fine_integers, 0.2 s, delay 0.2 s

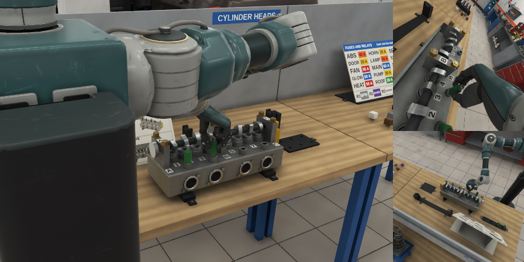R 443 -504 147, 1 1 -100, -16 -99 -1, 11, tips 16 33 124, 25 60 126, 5 59 125, -10 43 56, -22 42 51. Base. Camera -388 34 640, 79 -45 -42, -49 -87 3
44282,-50357,14695,-31245,2491,-187,1127,1577,3323,12393,2485,5976,12565,506,5923,12477,-971,4329,5569,-2210,4183,5107,0,0,0

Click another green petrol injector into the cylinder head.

44228,-50321,13018,-31252,2497,-215,12,1879,5673,11426,2150,4552,12050,513,4848,11931,-983,4284,5576,-2147,4097,5176,-10,5,2
